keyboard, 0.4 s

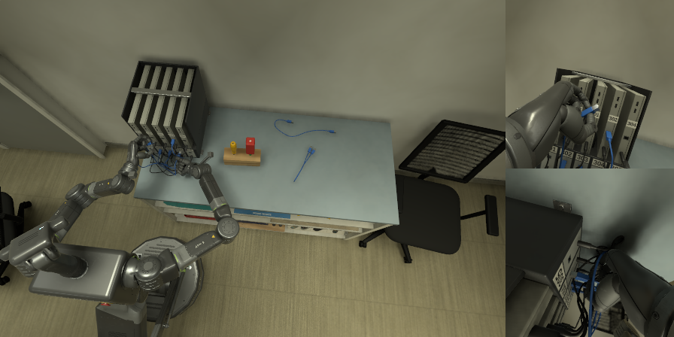R -391 1292 547, -84 0 54, -4 100 -7, 0, tips 16 39 105, 19 54 108, 7 45 63, -10 43 56, -22 42 51. L -437 1083 537, 66 38 64, 43 51 -75, 2, tips 17 -34 107, 19 -56 107, 6 -46 62, -10 -43 55, -22 -42 51. Base. Camera 1354, 1 93 36, 100 -1 0

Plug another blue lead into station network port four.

R> d6 r3 L> r1 s2 x2
